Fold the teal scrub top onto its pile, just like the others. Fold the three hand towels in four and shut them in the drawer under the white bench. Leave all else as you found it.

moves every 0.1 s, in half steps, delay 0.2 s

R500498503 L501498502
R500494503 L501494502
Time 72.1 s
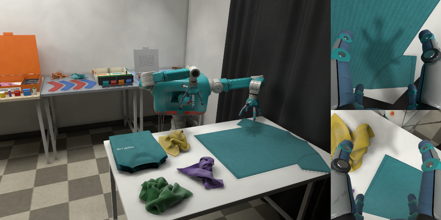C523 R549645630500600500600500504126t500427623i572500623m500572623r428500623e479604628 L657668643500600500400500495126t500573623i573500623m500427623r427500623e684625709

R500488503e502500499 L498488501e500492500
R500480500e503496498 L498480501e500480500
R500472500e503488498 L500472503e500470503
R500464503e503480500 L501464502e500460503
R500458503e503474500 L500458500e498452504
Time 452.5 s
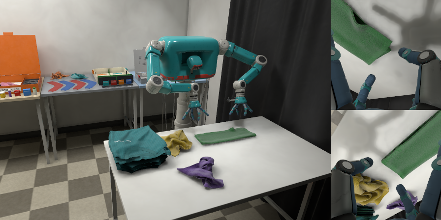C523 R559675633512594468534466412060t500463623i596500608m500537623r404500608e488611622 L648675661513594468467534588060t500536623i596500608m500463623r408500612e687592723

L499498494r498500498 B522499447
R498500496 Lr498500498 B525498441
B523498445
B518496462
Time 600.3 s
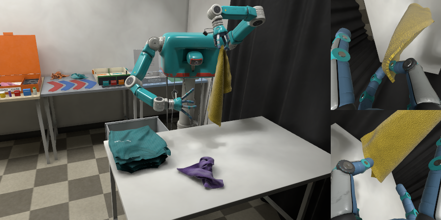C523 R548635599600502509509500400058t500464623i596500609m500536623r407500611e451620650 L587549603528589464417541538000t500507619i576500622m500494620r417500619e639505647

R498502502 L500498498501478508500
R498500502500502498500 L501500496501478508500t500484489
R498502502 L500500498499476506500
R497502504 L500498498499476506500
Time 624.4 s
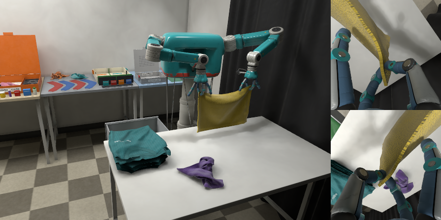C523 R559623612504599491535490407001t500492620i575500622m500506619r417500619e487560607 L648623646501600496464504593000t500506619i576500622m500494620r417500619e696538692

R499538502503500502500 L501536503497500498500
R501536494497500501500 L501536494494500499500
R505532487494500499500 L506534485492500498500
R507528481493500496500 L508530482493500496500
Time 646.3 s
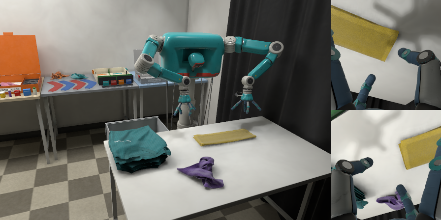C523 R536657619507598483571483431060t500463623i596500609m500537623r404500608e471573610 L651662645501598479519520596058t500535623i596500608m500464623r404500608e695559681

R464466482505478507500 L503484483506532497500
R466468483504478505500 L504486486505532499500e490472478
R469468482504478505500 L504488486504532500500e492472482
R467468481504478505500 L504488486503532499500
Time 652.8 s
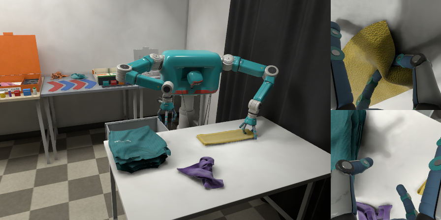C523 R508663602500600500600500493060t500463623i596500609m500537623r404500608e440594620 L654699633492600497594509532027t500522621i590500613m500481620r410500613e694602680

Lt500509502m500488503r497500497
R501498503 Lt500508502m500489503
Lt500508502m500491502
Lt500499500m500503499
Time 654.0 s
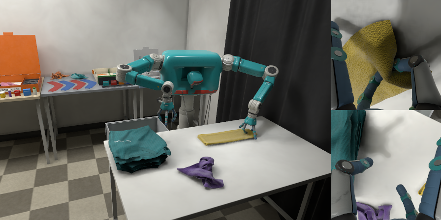C523 R508663602500600500600500493060t500463623i596500609m500537623r404500608e440594620 L654700633492600497594509532007t500513618i587500616m500492615r413500616e694602680

Lt500510503m500483507r490500491
Lt500508503m500483506r492500493
Lt500521504i507500494m500506502r494500495
Lt500517503i507500494m500509501r498500498
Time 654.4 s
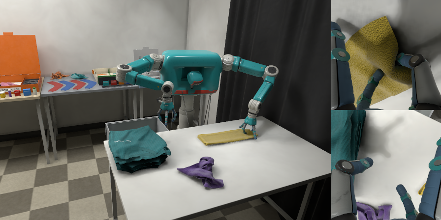C523 R508663602500600500600500493060t500463623i596500609m500537623r404500608e440594620 L654699633492600497594509532025t500522621i589500614m500483620r409500613e694602680

Lt500499501i506500495m500497502r496500497
Lt500492499m500497500
Lt500487498i500500499m500501498r502500501
Lt500485495i497500503m500511494r505500504
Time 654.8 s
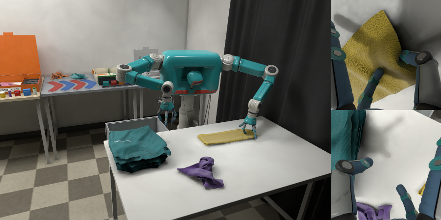C523 R508663602500600500600500493060t500463623i596500609m500537623r404500608e440594620 L654699633492600497594509532031t500529623i595500610m500485622r406500610e694602680

Lt500483492i495500504m500519489
L501502503500498500500t500488494i495500504m500516492r505500504
Lt500495498i495500504m500507497r505500504
L500498500t500499501i495500504m500502500r506500504
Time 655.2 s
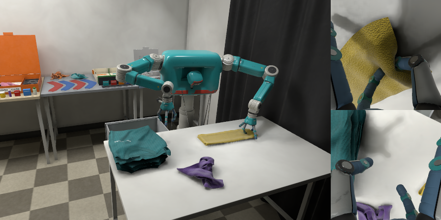C523 R508663602500600500600500493060t500463623i596500609m500537623r404500608e440594620 L654700633492600497594509533006t500512618i591500613m500493617r410500613e694602680

Lt500498500i494500504m500503499r506500504
Lt500494498i494500504m500508497r506500504
Lt500491496i497500502m500511495r505500503
Lt500488494i497500502m500516491
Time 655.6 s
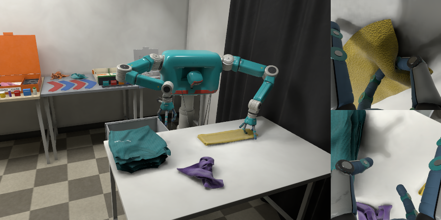C523 R508663602500600500600500493060t500463623i596500609m500537623r404500608e440594620 L654699633492600497594509533007t500514620i586500617m500493618r415500617e694602680

Lt500485491m500519487
Lt500483490m500522484r502500501
Lt500483489m500522483r502500501
Lr502500501
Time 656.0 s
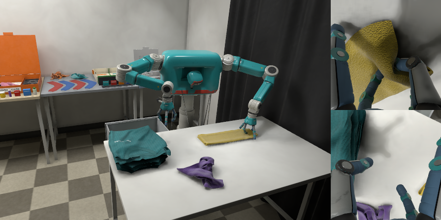C523 R508663602500600500600500493060t500463623i596500609m500537623r404500608e440594620 L654699633492600497594509533004t500511620i582500619m500494618r420500620e694602680

Lr502500501
Lr502500501
hold
hold
Lr501500500
hold
Lr501500500
Lr501500500
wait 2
L499494502
L497488501501500498500
L497478498
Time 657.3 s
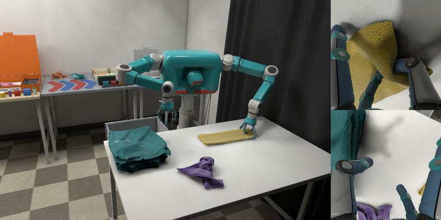C523 R508663602500600500600500493060t500463623i596500609m500537623r404500608e440594620 L654699633492600497594509533004t500511620i582500619m500494618r424500622e694602680

L494470499501500498500
L491464499
L488462497499500497500
L486460496500500496500
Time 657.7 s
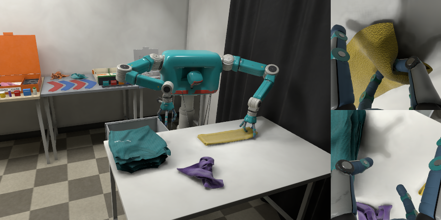C523 R508663602500600500600500493060t500463623i596500609m500537623r404500608e440594620 L652693632493600498594507533004t500511620i582500619m500494618r424500622e694599680

L486460496503498495500
L484460495503498495500
L482462494501500494500
L481464493m500523483
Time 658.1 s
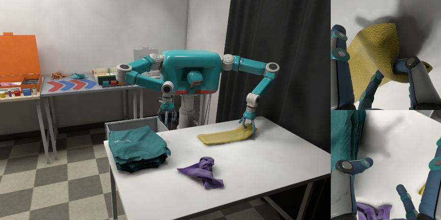C523 R508663602500600500600500493060t500463623i596500609m500537623r404500608e440594620 L650686631497600499594504534003t500511620i582500619m500494618r424500622e694596678

L478464494502500497500
L476466493503500495500t500483489
L475468492501500494500m500523482
L472468493501500494500
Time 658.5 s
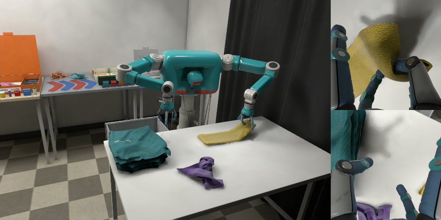C523 R508663602500600500600500493060t500463623i596500609m500537623r404500608e440594620 L645678629501600500594499534003t500512620i582500619m500495619r424500622e693594675

L472470493501500494500t500482488e483488467
L468474491504500493500e482492464
L467476490503500495500
L467480490503500495500
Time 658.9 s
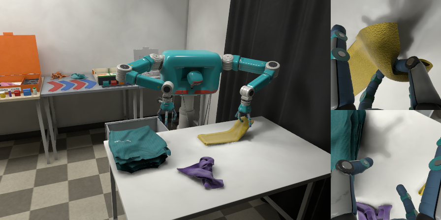C523 R508663602500600500600500493060t500463623i596500609m500537623r404500608e440594620 L639673628505600502594495534003t500511620i582500619m500495619r424500622e689592668

L467480490501500494500
L465482489501500494500
L463482488501500494500
L464484490501500494500
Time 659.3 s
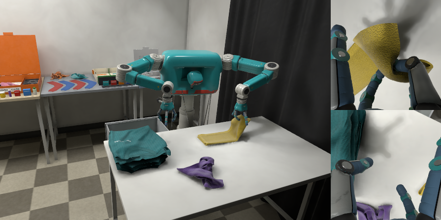C523 R508663602500600500600500493060t500463623i596500609m500537623r404500608e440594620 L631669625510599504594490534003t500512620i582500619m500495619r424500622e685593661

L464486490501500494500
L462488489
L461490487502502497500
L461492487501500494500
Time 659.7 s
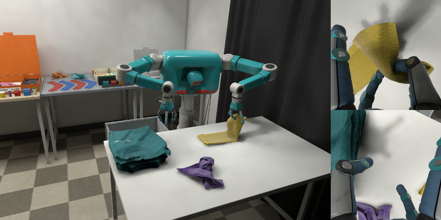C523 R508663602500600500600500493060t500463623i596500609m500537623r404500608e440594620 L623666622513599505593486534003t500512620i582500619m500495619r424500622e678594653

L462494489502500492500
L462498489501500494500
L462502489501500494500
L462504489501500494500
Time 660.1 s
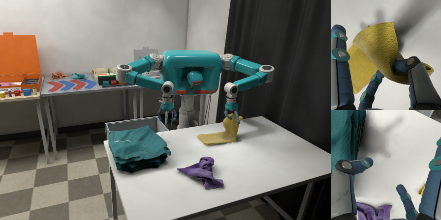C523 R508663602500600500600500493060t500463623i596500609m500537623r404500608e440594620 L616666619517598506592482533003t500512621i582500619m500495619r424500622e670595646

L462506489503500495500
L463510488503500495500
L465512489501500494500
L464512490501500494500
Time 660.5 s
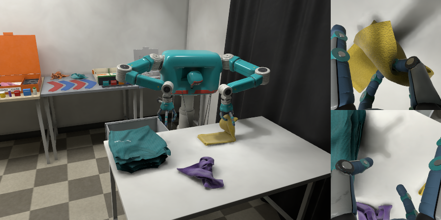C523 R508663602500600500600500493060t500463623i596500609m500537623r404500608e440594620 L608668617522597508592477533003t500512621i582500619m500495619r424500622e661598640

L464512490501500494500
L465514489501500494500e452506479
L465516489502500492500
L467516490502502492500
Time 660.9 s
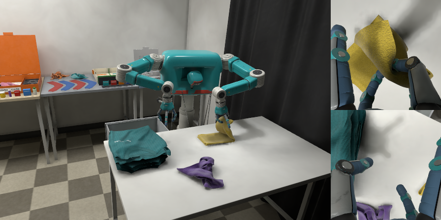C523 R508663602500600500600500493060t500463623i596500609m500537623r404500608e440594620 L600672613527596510590471533003t500512621i582500619m500495619r424500622e651600635

L467518492501502494500
L470520492501500494500
L470524492502500492500
L470526492502500492500
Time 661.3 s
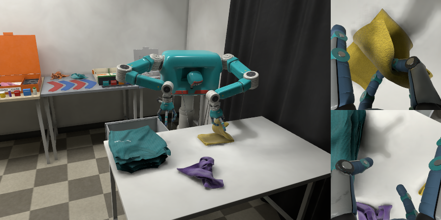C523 R508663602500600500600500493060t500463623i596500609m500537623r404500608e440594620 L593676611532594512588466532003t500512621i582500619m500495618r424500622e641603632

L472526493501500494500
L476524493501500494500
L481520496
L486514496500500496500
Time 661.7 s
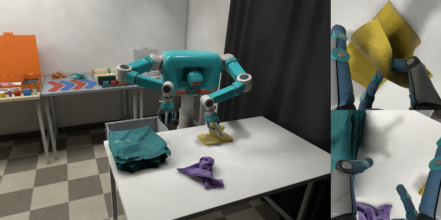C523 R508663602500600500600500493060t500463623i596500609m500537623r404500608e440594620 L588682609536592513587461531003t500512621i582500619m500495618r424500622e630607631

L489510498
hold
hold
hold
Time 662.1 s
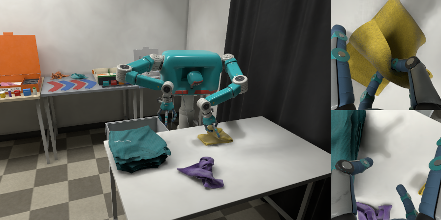C523 R508663602500600500600500493060t500463623i596500609m500537623r404500608e440594620 L586684609538591514586459531003t500512621i582500619m500495618r424500622e626609631

hold
hold
hold
L497500501501500498500
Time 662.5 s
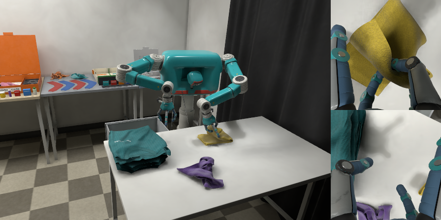C523 R508663602500600500600500493060t500463623i596500609m500537623r404500608e440594620 L586684609538591513586460531003t500512621i582500619m500495618r424500622e626609631

L496504500502500497500
L493510500503500495500
L491512499502500492500
L491516499503500490500
